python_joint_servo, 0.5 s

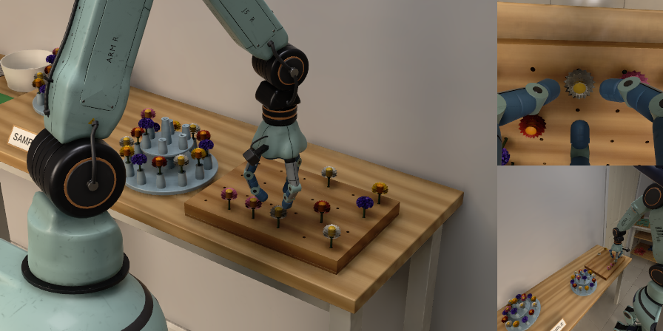R joints 22 8 129 5 35 -89, 314 -136 949, 0 0 -100, 46 89 0, 40, tips 0 -28 147, 24 14 147, -24 14 146. Torso joints 268. Base. Camera -748 -852 1713, 70 52 -48, 59 -81 -1
arm.servo_j([0.392, 0.146, 2.255, 0.088, 0.609, -1.548])
arm.gripper.move(0.040)
arm.move_thumb(0.000, -0.028, 0.147)
arm.move_index(0.024, 0.014, 0.147)
arm.move_middle(-0.024, 0.014, 0.146)
torso.move(0.268)
base.move(0.000, 0.000, 0.000)

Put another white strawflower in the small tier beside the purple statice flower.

arm.servo_j([0.388, 0.215, 2.272, 0.100, 0.522, -1.558])
arm.gripper.move(0.030)
arm.move_thumb(0.000, -0.023, 0.147)
arm.move_index(0.019, 0.011, 0.146)
arm.move_middle(-0.020, 0.012, 0.146)
